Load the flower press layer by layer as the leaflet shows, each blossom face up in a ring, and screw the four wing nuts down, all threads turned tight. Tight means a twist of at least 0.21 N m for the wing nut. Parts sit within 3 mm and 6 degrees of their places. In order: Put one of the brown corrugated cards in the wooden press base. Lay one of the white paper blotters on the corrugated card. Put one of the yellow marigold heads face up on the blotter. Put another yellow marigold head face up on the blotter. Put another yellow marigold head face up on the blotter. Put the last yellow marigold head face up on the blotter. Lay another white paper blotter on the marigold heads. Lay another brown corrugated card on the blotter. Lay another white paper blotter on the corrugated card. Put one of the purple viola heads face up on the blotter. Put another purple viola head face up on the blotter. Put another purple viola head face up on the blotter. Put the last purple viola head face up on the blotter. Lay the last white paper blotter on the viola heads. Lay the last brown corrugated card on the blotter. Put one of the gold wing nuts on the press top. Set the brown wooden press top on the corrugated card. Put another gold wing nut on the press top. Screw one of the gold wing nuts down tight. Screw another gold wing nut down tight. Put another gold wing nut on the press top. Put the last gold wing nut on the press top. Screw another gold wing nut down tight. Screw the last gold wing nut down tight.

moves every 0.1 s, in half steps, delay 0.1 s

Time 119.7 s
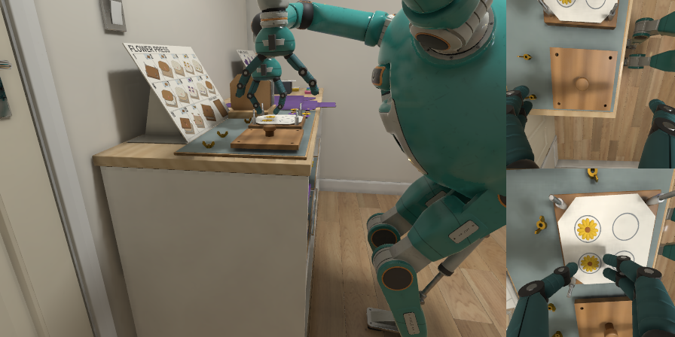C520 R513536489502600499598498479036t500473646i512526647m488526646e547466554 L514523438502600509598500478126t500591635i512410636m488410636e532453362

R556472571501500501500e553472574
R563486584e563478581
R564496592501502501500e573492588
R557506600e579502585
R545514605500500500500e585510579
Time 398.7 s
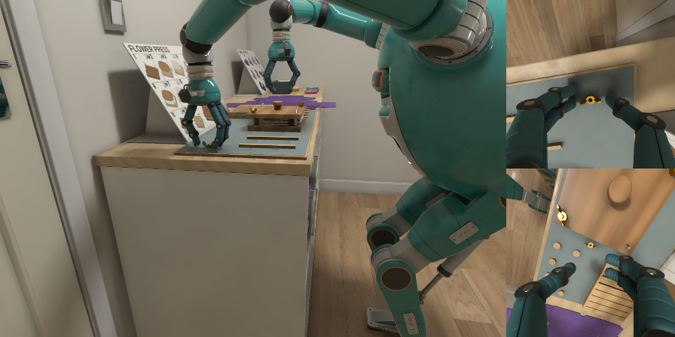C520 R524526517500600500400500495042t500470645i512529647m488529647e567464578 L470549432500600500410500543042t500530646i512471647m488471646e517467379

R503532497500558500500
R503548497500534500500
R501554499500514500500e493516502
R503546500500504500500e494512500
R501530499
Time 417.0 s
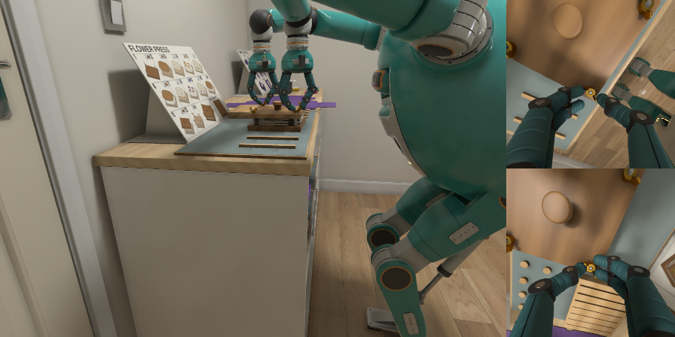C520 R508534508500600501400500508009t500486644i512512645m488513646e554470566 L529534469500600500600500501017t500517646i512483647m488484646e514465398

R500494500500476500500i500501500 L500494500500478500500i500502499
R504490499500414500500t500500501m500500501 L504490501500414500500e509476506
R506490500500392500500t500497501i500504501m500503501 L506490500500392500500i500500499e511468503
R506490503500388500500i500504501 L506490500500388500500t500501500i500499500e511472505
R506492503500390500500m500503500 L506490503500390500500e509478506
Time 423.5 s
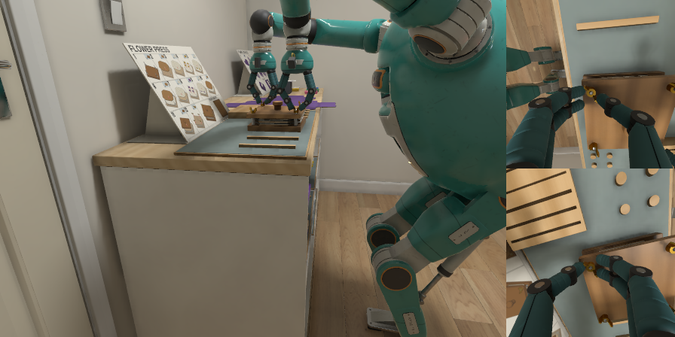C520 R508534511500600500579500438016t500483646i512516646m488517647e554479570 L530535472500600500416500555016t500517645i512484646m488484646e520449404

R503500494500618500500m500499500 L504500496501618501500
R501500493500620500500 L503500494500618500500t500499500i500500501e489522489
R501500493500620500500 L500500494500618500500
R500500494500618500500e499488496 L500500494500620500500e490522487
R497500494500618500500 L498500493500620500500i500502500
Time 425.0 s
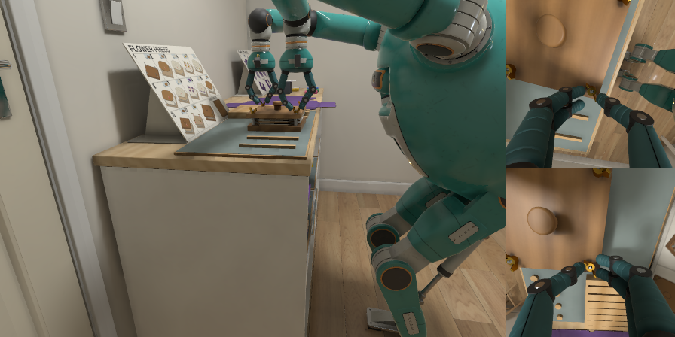C520 R508533508500600500400500492014t500484645i512516646m488515647e554473567 L529533469500600500599500517015t500516645i512485646m488484646e515461398

R506490503500390500500t500499500 L506490503499390499500t500501500e511470505
R504492504501390499500 L504490504499388499500e513468510
R503492506501386499500 L503492506499386501500e511472508
R504496504499382499500 L504496504499384501500e510476510
R501500504499382499500 L501498504500382500500
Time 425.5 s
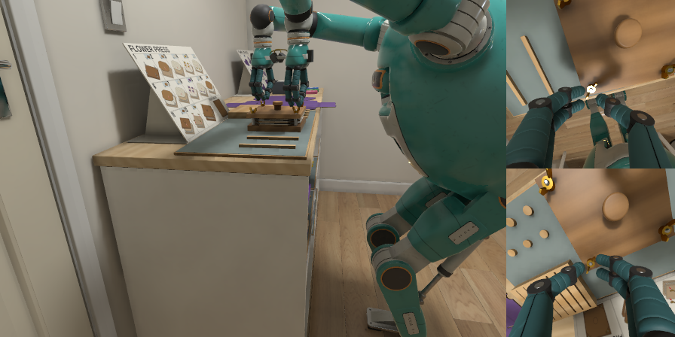C520 R509531509500600500459500409015t500483645i512516646m488516647e554475568 L531531470500600500534500594016t500517645i512484647m488484646e518453400

R500500506500382500500 L502500507500382500500e513472513
R500500506501382499500 L500502506499382499500
R497500506500380500500 L497500506500382500500
R496502504500380500500e499508501 L496500504500380500500e517472514
R496502504501382499500 L496502504500380500500
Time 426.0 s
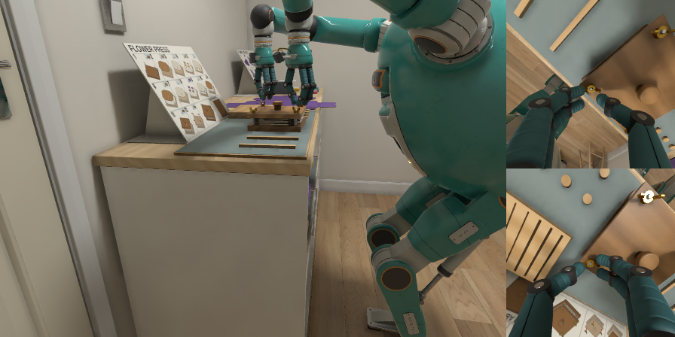C520 R509531511500600500564500423016t500483645i512516646m488516647e554478569 L531531472500600500430500571016t500517645i512484647m488484646e522446403

R497502503500390500500 L494504503500390500500
R496508501499400499500e499510501 L494508500499402499500e514480514
R496510501500416500500e497504497 L496510501499416499500
R497510500500452500500 L499510501499450501500
R500512500500484500500 L500510500
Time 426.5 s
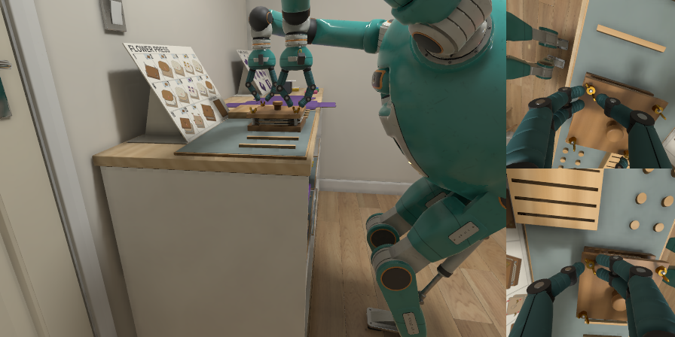C520 R508532511500600500600500503016t500483645i512516646m488516647e554480569 L529533472500600500401500488016t500517645i512484647m488484646e525441407

R500512500500524500500 L501510499500526500500
R504506499501574501500 L504506499501574499500
R506502497501608501500 L504502499501608499500
R506500497500618500500e503490500 L506502497500618500500e483528489
R504500496500620500500 L506502497501618501500
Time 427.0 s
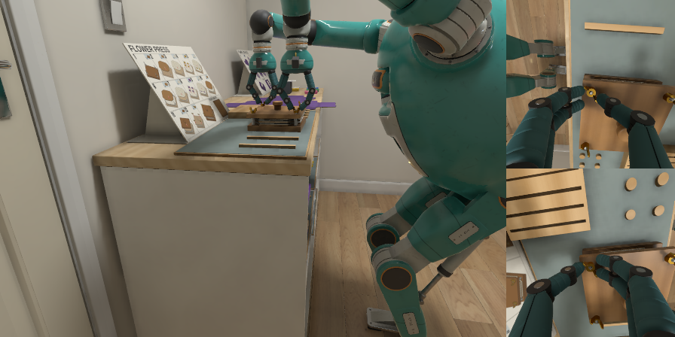C520 R508534511500600500586500450016t500482646i512516646m488516647e554480570 L530535472500600500410500543017t500517645i512483647m488484646e521447404

R504500496500618500500t500501500 L504500496501618501500i500501500
R503500494499618501500e501490499 L503500494500618500500e487524487
R501500496500620503500 L503500494500620500500t500499500
R500500494501620501500 L500500494500620500500e490520487
R498500493500618500500t500502499m500499499 L498500493501618499500
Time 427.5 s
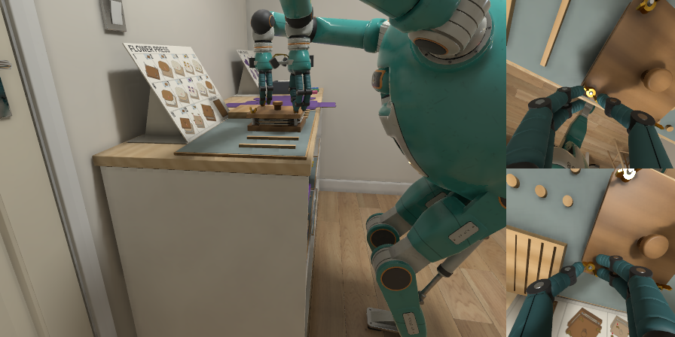C520 R509534510499600500492500400017t500482646i512516646m488517647e554478569 L531535471500600500500500600017t500518646i512483647m488484646e518454401

R497500494500618500500e499488496 L497500494500618500500i500502500
R496500496499618501500 L496500496500618500500t500498500
R496500496499618501500 L496500496500618500500e493520496
R494500497500620500500m500499500 L494500497500620500500
R494500497500620500500m500498500e498486493 L494502497501620499500i500502499e493520493
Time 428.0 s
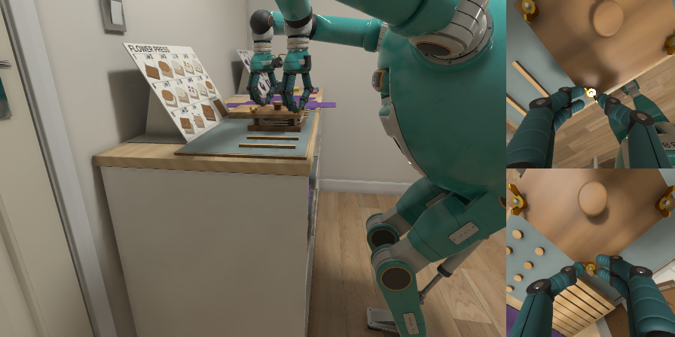C520 R508534509500600500407500463016t500483645i512516646m488517646e553476567 L530535469500600500590500544017t500518646i512484647m488484646e515460399

R494500500501620501500t500502500 L493502499501618499500t500498499
R496500501501592501500 L494500500501592501500
R497500500500544500500 L497500500501544501500
L500500500500512500500i500500499
Li500499500
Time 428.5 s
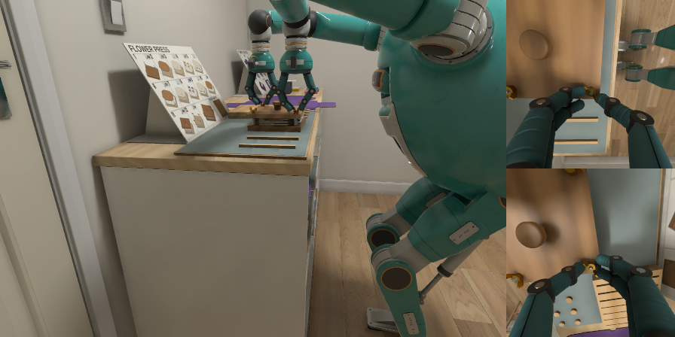C520 R507534508501600500408500538016t500483646i512516646m488516647e553474567 L529535469500600500595500470016t500517646i512485646m488484646e514464398

hold
R500498500500474500500 L500498500500474500500
R503494500500428500500e501500501 L503494500500428500500e507480501
R504490499500398500500 L504490499500398500500
R506490500500392500500t500499500m500501500 L506490500500392500500t500501500e511472503
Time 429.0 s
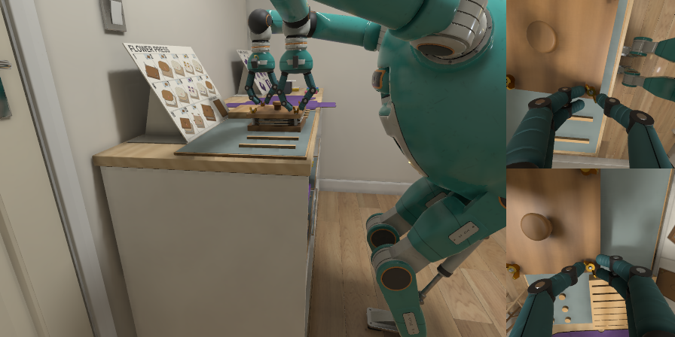C520 R507533508500600500400500503014t500484645i512516646m488515647e553474567 L529534469500600500600500505015t500516645i512484646m488484646e515461398

R506492500499392499500 L506490503500392500500e511472505
R506490503500390497500 L506490503499390499500e511472508
R504490504500388500500 L504490504499388499500e511472508
R503494506500384500500 L504494504500384500500e511476511
R503498506501382499500 L503498506499382501500
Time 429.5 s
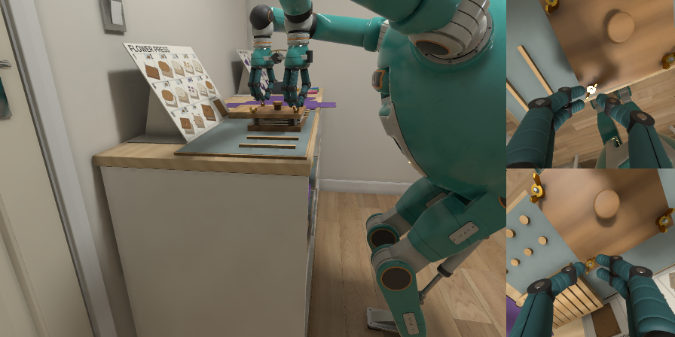C520 R509531509500600500447500415016t500483646i512516646m488516647e554476568 L531531470500600500546500589016t500517645i512484646m488484646e518453399

R501500504501382499500e501508504 L502500507500382500500e513474513
R500500506499382499500 L500500506500382500500
R499500507499382499500 L499500504499382499500
R497500506500382500500e500506503 L497500506499382499500e514474514
R496502504500380500500 L494500506499382501500
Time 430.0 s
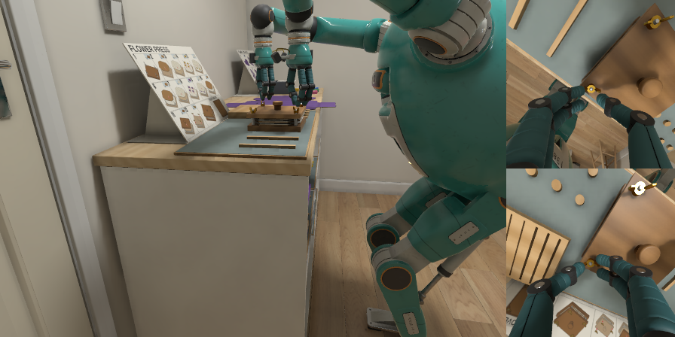C520 R509531511500600500553500415016t500483646i512516646m488516647e554478569 L531531471500600500440500580016t500517645i512484646m488484646e522446403

R496502504500384500500 L496502504499384501500
R496506501501394499500e497508497 L496508501500394500500e516476513
R494508500501404499500 L494510500500404500500e516476513
R497510500500428500500 L496510499500428500500
R499512501500466500500 L500510500500466500500
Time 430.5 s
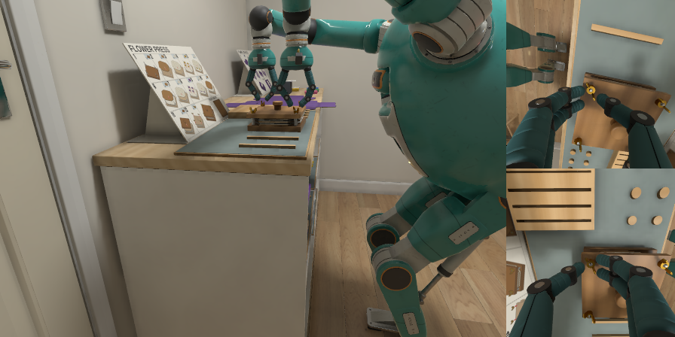C520 R508532511500600500600500498016t500483646i512516646m488516647e554481569 L529533472500600500400500494016t500517645i512484646m488484646e525440406

R500512500500496500500 L500510500500498500500e489516497
R501510499500544500500 L501508499500544500500e477534489
R504506499500592500500 L504504499500590500500e477536486
R506500497500614503500 L507502498500614500500
R506498497500618503500e501490501 L506500497500620500500e484526487
